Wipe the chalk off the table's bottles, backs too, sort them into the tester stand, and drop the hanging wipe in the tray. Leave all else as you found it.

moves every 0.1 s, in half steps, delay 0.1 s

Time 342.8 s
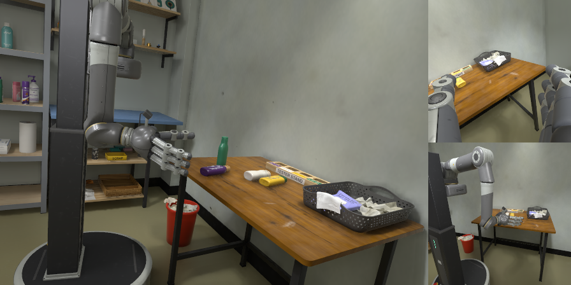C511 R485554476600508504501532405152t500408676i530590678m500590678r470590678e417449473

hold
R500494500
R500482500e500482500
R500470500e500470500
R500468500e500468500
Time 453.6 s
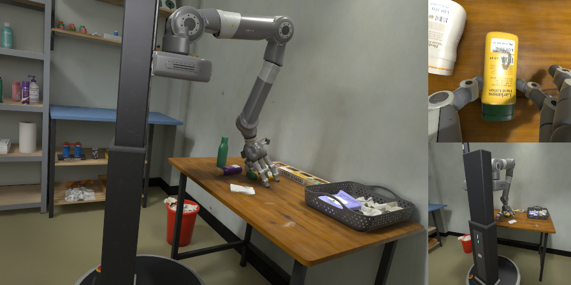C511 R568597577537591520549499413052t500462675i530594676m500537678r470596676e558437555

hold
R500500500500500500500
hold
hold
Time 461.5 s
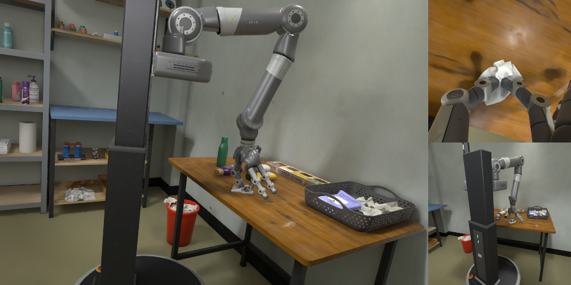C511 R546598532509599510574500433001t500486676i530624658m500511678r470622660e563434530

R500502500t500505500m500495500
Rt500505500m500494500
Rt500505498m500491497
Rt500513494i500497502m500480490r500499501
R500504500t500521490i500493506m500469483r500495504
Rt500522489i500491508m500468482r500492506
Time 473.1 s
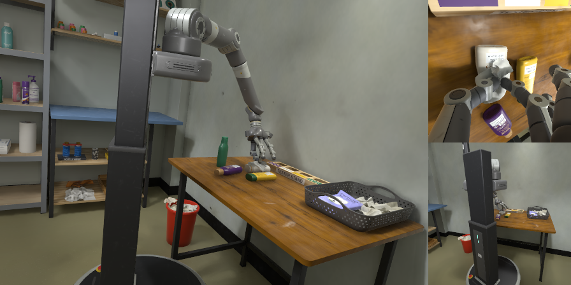C511 R573587613516589457531454417000t500488676i530595677m500511679r470594676e512448608

R510504503
R459504485
R432504475
R438504475
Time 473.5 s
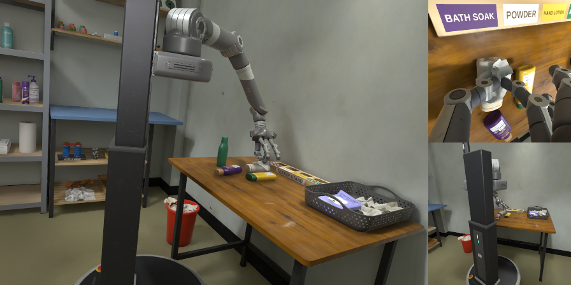C511 R576587614516589457531454417000t500488676i530595677m500511679r470594676e513449607

R488504495
R541502515
R565502523
R559502520
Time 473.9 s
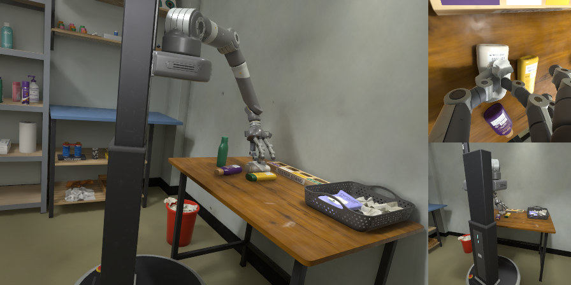C511 R571587612516589457531454417000t500488676i530595677m500511679r470594676e511448608

R510504503
R461504483
R437504477
R443504478
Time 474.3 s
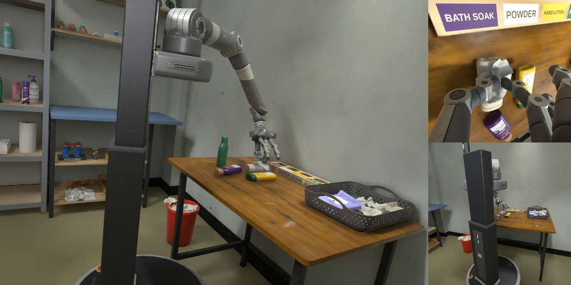C511 R578587615516589457531454417000t500488676i530595677m500511679r470594676e513449607

R469496484e490476503
R493490487
R505498484
R511508483
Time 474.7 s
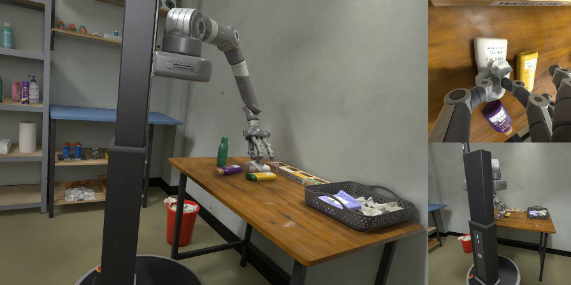C511 R568586611516589457531454417000t500488676i530595677m500511679r470594676e509444609

R529508494
R547504510
R559504518
R555502520
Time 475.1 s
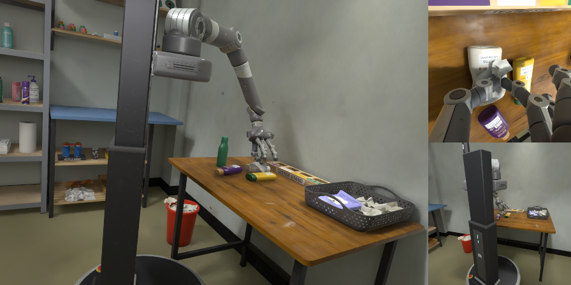C511 R575587609516589457531454417000t500488676i530595677m500511679r470594676e513447607

R510504503
R459504483
R434504475
R439506477
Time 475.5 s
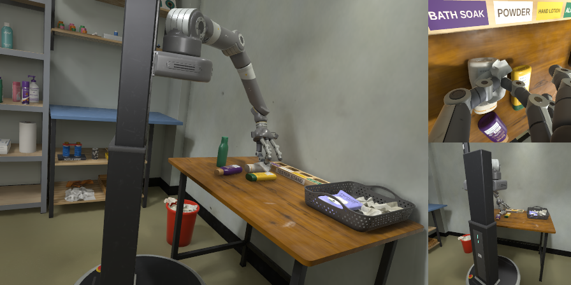C511 R579587611515589457532454417000t500488676i530595677m500511679r470594676e515448606

R488504497
R537502515500502500500
R563502521
R559502520
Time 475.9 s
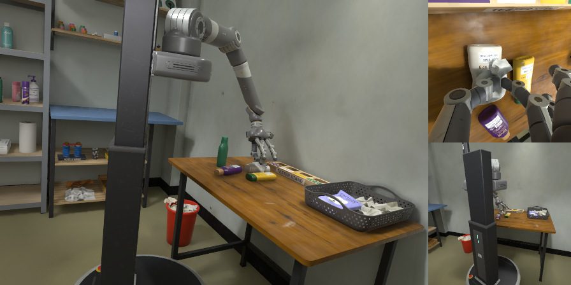C511 R574587609516589457531454417000t500488676i530595677m500511679r470594676e513447607

R512504503
R461504485
R439506477
R443506480
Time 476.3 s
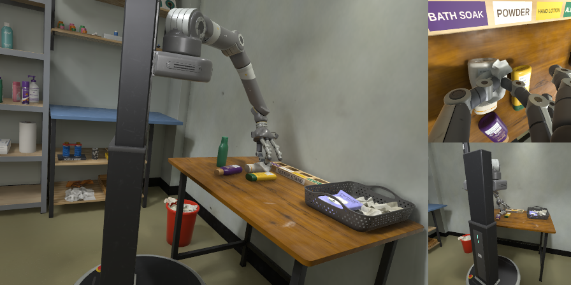C511 R578587610516589457531454416000t500488676i530595677m500511679r470594676e514448606

R467504488
hold
R496504498
hold
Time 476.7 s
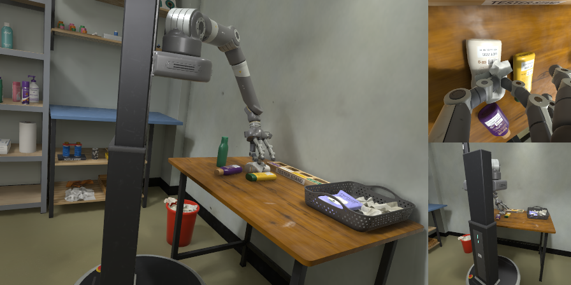C511 R570587607516589457531454416000t500488676i530595677m500511679r470594676e510444608

R496500498
R492490497500498500500
R488474497502494500500
R478448494506488500500
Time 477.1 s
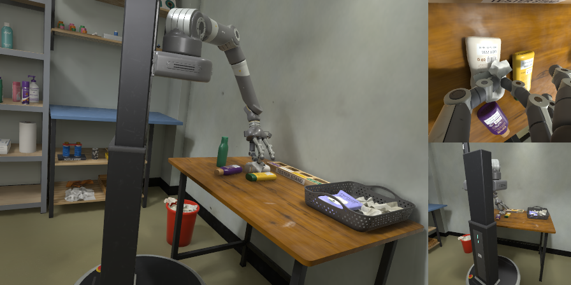C511 R569585607517589458532455417000t500488676i530595677m500511679r470594676e509443609

R463432489510482503500e481398487
R447422484514476503500
R437420477516472503500
R422430474518464501500
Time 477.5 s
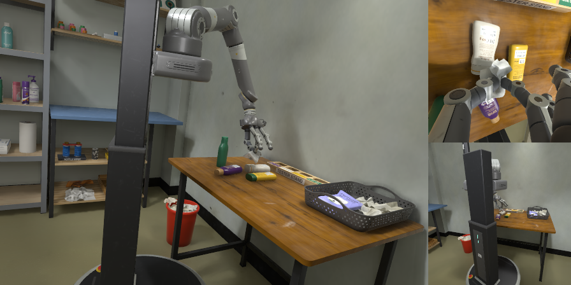C511 R560570605521593469545463419000t500488676i530595677m500511679r470594676e504423606

R408448469520458499500
R398478464518458495500
R396506462513458493500
R406536465507460490500
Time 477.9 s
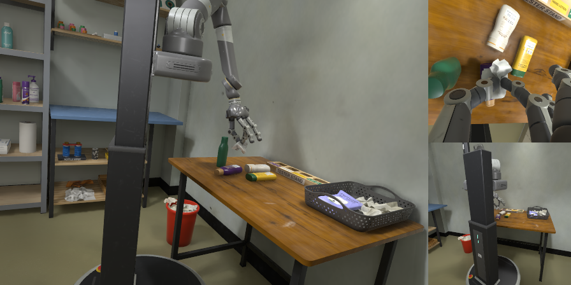C511 R539562598530595491569472433000t500488676i530595677m500511679r470594676e489403602

R424560466503464488500e382584551
R452570466499470492500e414600546
R480570468494478494500e449598536
R504560474496488498500e486580525
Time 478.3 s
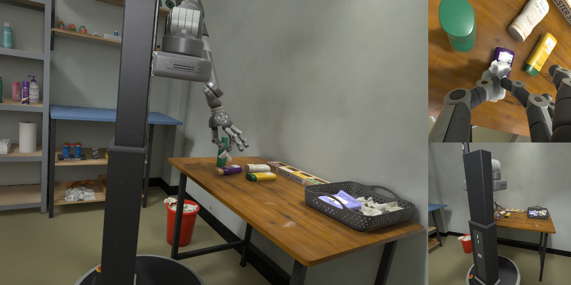C511 R525574591537593501582468452000t500488676i530595677m500511679r470594676e465418612

R518546479498494500500e511560517
R521530486e525536510
R517518489
R508508497
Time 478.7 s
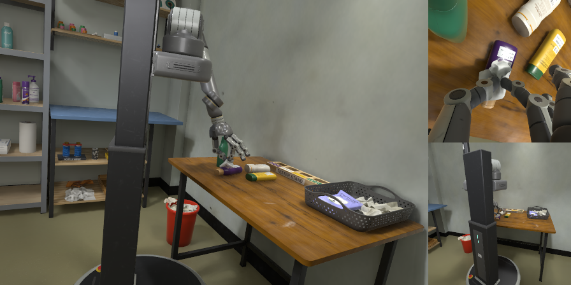C511 R529584587538593501583466456000t500488676i530595677m500511679r470594676e465432616

hold
hold
R500500498
R502500498
R509508493
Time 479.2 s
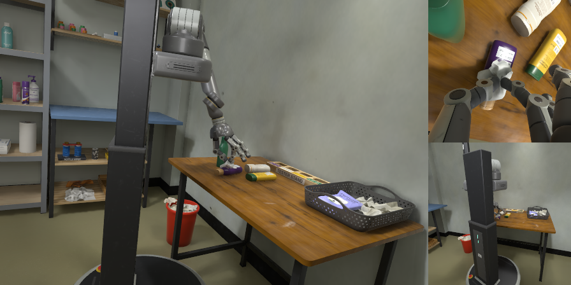C511 R529584587538593501583466456000t500488676i530595677m500511679r470594676e467433616

R517516485
R517518487
R508512495
R502506498
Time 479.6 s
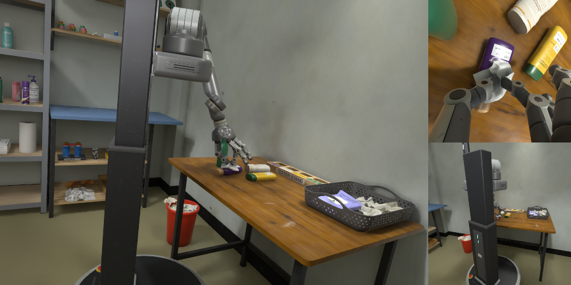C511 R532587585538593501583466456000t500488676i530595677m500511679r470594676e470436617

hold
hold
R500498500
R498490498
